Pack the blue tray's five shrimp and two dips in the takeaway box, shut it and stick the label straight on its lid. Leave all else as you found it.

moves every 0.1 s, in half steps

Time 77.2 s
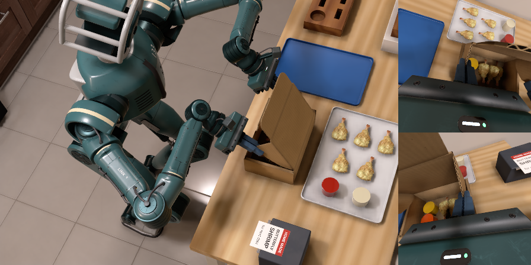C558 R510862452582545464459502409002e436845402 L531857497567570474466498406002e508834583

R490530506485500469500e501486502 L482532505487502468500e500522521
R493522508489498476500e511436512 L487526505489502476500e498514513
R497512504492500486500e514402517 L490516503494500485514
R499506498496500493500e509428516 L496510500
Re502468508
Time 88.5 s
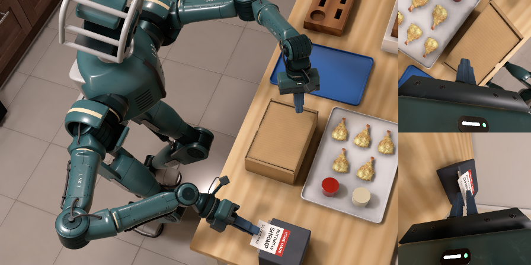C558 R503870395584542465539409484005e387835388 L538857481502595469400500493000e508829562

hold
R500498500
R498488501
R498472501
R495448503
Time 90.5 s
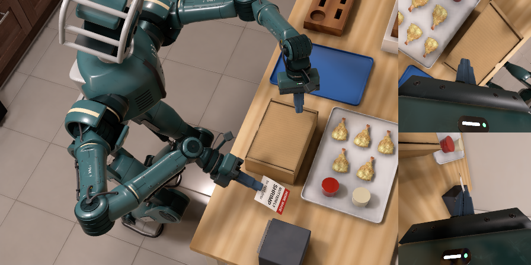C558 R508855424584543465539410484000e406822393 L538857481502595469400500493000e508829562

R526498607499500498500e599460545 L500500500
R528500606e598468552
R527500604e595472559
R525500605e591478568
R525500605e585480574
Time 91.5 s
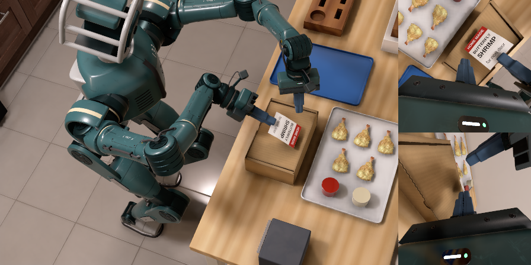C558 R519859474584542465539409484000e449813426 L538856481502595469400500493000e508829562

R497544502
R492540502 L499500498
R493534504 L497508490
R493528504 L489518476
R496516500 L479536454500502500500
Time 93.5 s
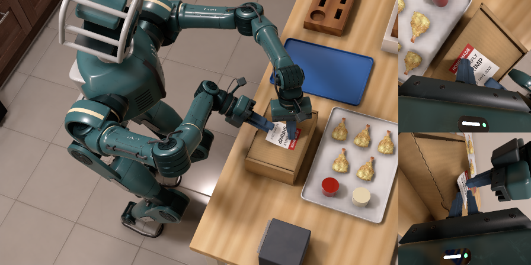C558 R517868475584542465539409484012e452817426 L533872468501595469400500496000e507836554

R471492509500500500509
R445478504
R424464492500500500523e470464483
R417454475e454462466
R421452466500500500511e446468457 L498504501
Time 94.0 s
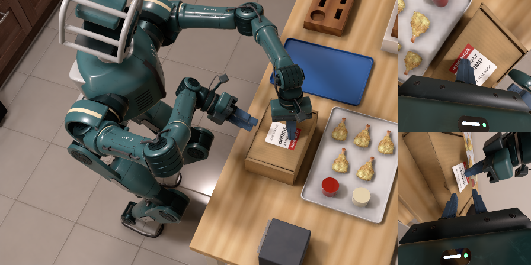C558 R503861474584542466539409484035e446811423 L533872468501595469400500496000e507836554

R438462468e452478460 L495496503
R459474477e466484476 L485488506
R481488487 L473488513
L464498518
L471512514
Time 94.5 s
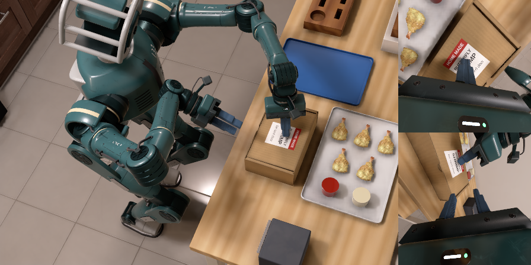C558 R493855469584542466539409484040e438808417 L527870470501595469400500496000e508836557

L485520506
hold
L498506501
L495498503
L487490505
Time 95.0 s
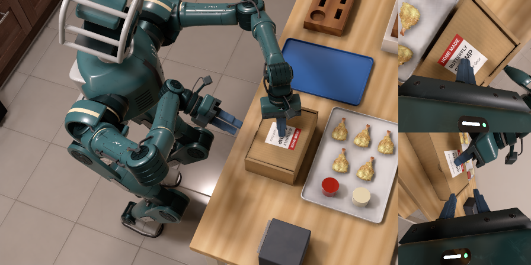C558 R493856468584542465539409484040e439808417 L525872471501595469400500496000e508837559

L473488513
L461496517
L471510514
L487518505
R500500500 L497514502
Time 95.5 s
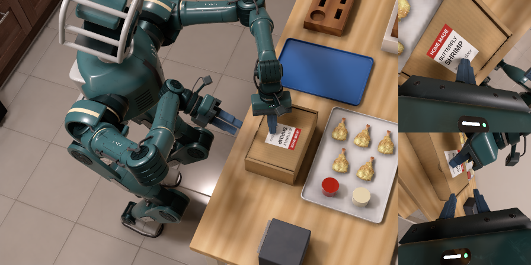C558 R493856469584542465539409484040e439808417 L519872474501595469400500496000e509837563

L498504501
L498492501
L497474504503500501510
L499446519
L497428539500500500528
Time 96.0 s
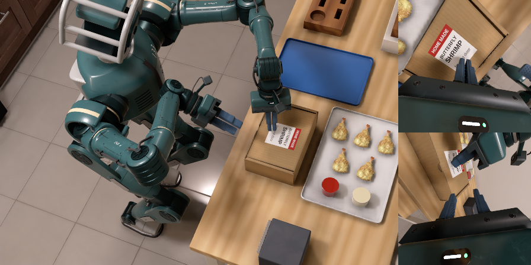C558 R493856468584542465539409484040e439808417 L518867475501595470400500496007e509834564

L497424564
L494432579500500500528
L494438584
L494442579501500502516
L495456560
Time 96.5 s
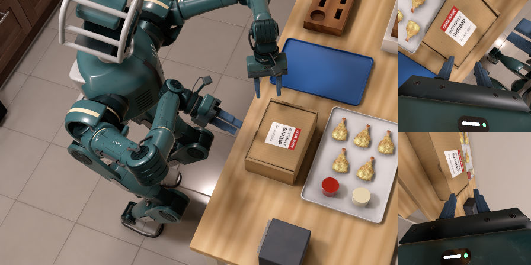C558 R493856469584542465539409484040e439808417 L517849494501595469400500496050e508828579

L497472539
L498488517
hold
hold
hold
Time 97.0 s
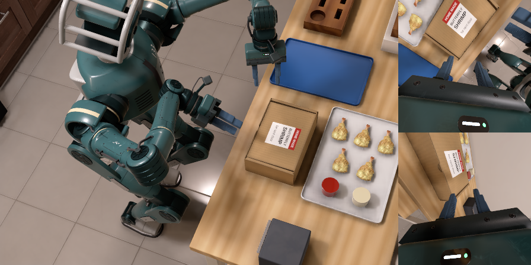C558 R493856469584542465539409484040e439808417 L516845500501595469400500496050e507827583

hold
L500500500
hold
hold
hold
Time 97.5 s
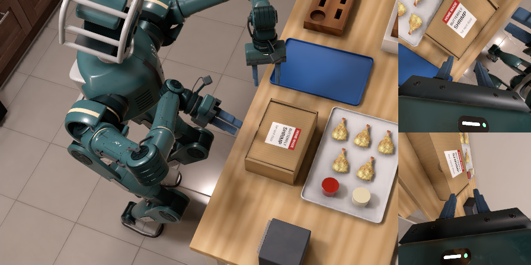C558 R493856469584542465539409484040e439808417 L516845499501595469400500496050e507826583

done
